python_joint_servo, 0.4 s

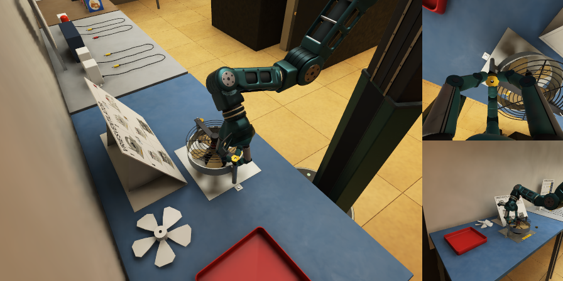R joints -23 29 75 41 -106 93, 469 238 133, 1 0 -100, 52 -86 0, 20, tips 0 -19 152, 16 9 152, -15 9 151. Torso joints 841. Base. Camera 546 717 717, -1 -69 -72, -100 5 -4
arm.servo_j([-0.396, 0.510, 1.306, 0.720, -1.846, 1.616])
arm.gripper.move(0.020)
arm.move_thumb(0.000, -0.019, 0.152)
arm.move_index(0.016, 0.009, 0.152)
arm.move_middle(-0.015, 0.009, 0.151)
torso.move(0.841)
base.move(0.000, 0.000, 0.000)

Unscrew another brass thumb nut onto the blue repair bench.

arm.servo_j([-0.398, 0.498, 1.329, 0.718, -1.812, 1.685])
arm.gripper.move(0.023)
arm.move_thumb(0.000, -0.021, 0.152)
arm.move_index(0.017, 0.010, 0.152)
arm.move_middle(-0.016, 0.009, 0.152)
